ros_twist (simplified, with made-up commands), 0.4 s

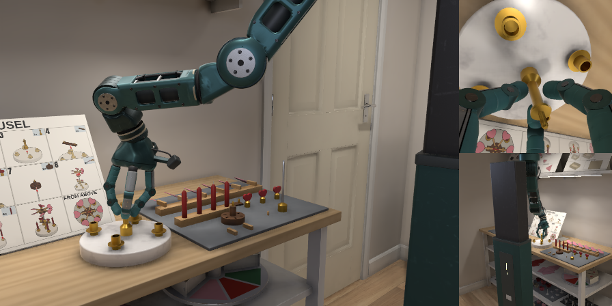R 471 214 885, 4 22 -97, 19 95 23, 19, tips 0 -18 152, 16 9 152, -16 9 153. Base. Camera -190 739 1162, 59 -79 -18, -80 -60 0

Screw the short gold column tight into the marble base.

twist: {linear: {x: 0.002, y: -0.001, z: 0.000}, angular: {x: 0.01, y: -0.01, z: 1.90}}
gripper: {position: 0.019}
thumb: {thumb_x: 0.000, thumb_y: 0.000, thumb_z: 0.000}
index: {index_x: 0.000, index_y: 0.000, index_z: 0.000}
middle: {middle_x: 0.000, middle_y: 0.000, middle_z: 0.000}
cmd_vel: {linear: {x: 0.000, y: 0.000}, angular: {z: 0.000}}
